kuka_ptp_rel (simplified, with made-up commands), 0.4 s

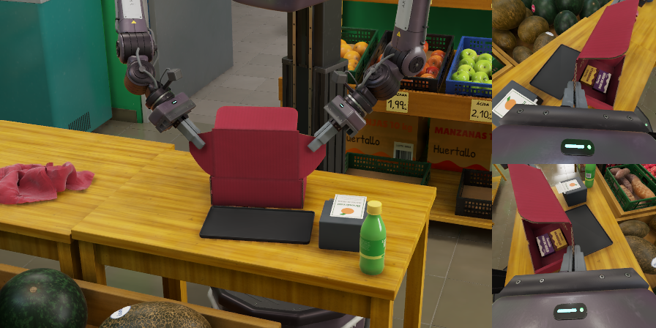R joints 80 6 -119 63 -17 35 -119, 507 156 159, -18 74 -65, 97 24 0, 2. L joints -42 115 -41 116 45 6 -106, 356 368 160, 64 -42 -64, -55 -84 0, 2. Torso joints 800. Camera 1701 1429 909, -66 -62 -42, -68 73 -2

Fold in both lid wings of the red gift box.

R: PTP_REL {A1 -3.30, A2 9.03, A3 5.39, A4 18.24, A5 2.09, A6 -27.81, A7 10.85}
R: GRIP(0.0)
L: PTP_REL {A1 1.03, A2 -6.42, A3 -0.26, A4 9.66, A5 2.46, A6 -22.10, A7 0.01}
L: GRIP(0.3)
